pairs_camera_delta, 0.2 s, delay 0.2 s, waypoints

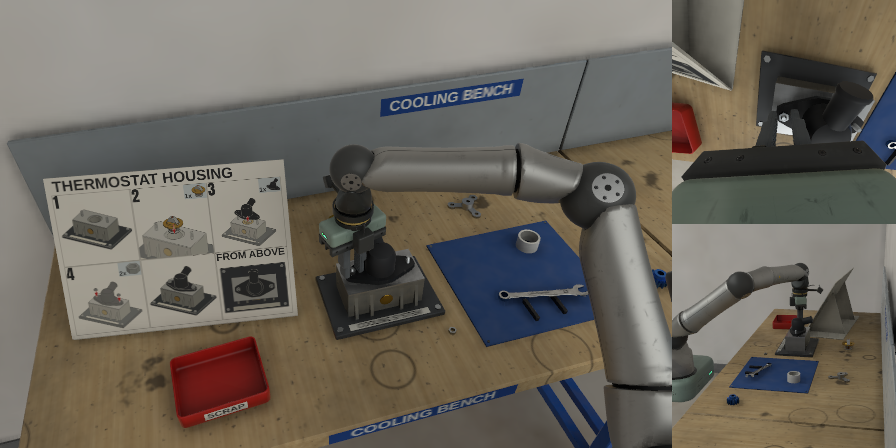R 30 81 980, 1 75 66, 86 -34 38, 19. Camera 1657, -1 -75 -66

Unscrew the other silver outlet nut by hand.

position x=+0 y=+1 z=+0 rotation rx=+0.1 ry=+8.5 rz=+7.4
